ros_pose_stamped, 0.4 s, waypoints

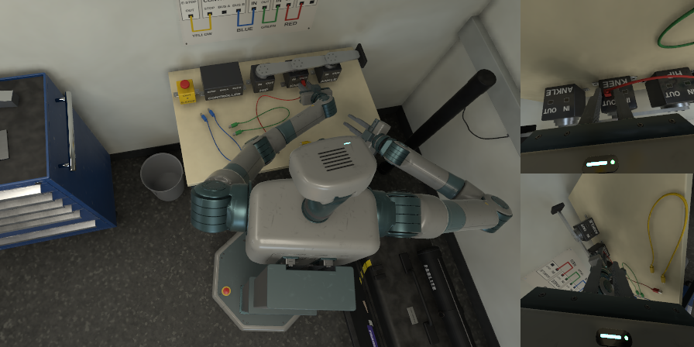R 544 -257 164, 74 44 -51, -66 37 -65, 24. L 774 -103 50, 77 20 -61, -25 97 0, 28. Base. Camera -160 185 1395, 35 -7 -93, 2 -100 8
right_pose: {position: {x: 0.5438, y: -0.2567, z: 0.1641}, orientation: {x: -0.557, y: 0.666, z: -0.081, w: 0.491}}
right_gripper: {position: 0.0238}
left_pose: {position: {x: 0.7739, y: -0.1027, z: 0.0498}, orientation: {x: -0.111, y: 0.889, z: 0.057, w: 0.440}}
left_gripper: {position: 0.0279}
base: {forward: 0.0000, left: 0.0000, turn_left: 0.000}

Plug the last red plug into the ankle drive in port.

right_pose: {position: {x: 0.5436, y: -0.2566, z: 0.1642}, orientation: {x: -0.557, y: 0.666, z: -0.081, w: 0.491}}
left_pose: {position: {x: 0.7030, y: -0.0929, z: 0.0913}, orientation: {x: -0.131, y: 0.889, z: 0.065, w: 0.433}}
base: {forward: 0.0002, left: 0.0000, turn_left: 0.000}
